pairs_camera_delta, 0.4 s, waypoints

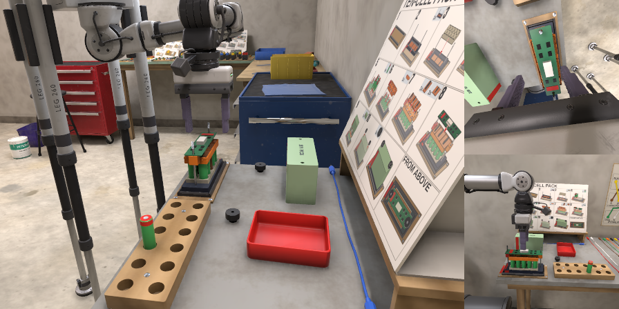R -53 -59 687, 4 93 37, -99 -2 16, 68. Camera 327, -3 -93 -37

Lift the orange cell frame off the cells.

position x=-12 y=+37 z=+17 rotation rx=+0.1 ry=-0.2 rz=+0.4
